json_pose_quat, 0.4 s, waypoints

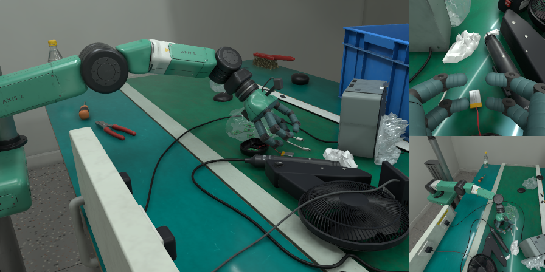R 251 783 43, 62 40 -68, 54 -84 -1, 22, tips 18 -19 131, 18 19 130, -18 19 130, -18 -19 130. Camera 918 223 420, -83 40 -39, 45 89 -4
{"arm": {"position": [0.251, 0.783, 0.043], "rotation": [0.115, -0.880, -0.256, -0.383], "gripper": 0.022, "thumb": [0.018, -0.019, 0.131], "index": [0.018, 0.019, 0.130], "middle": [-0.018, 0.019, 0.130], "ring": [-0.018, -0.019, 0.130]}}

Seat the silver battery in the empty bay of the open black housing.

{"arm": {"position": [0.252, 0.788, 0.015], "rotation": [0.120, -0.877, -0.268, -0.381], "index": [0.018, 0.019, 0.131], "middle": [-0.018, 0.019, 0.131], "ring": [-0.018, -0.019, 0.131]}}
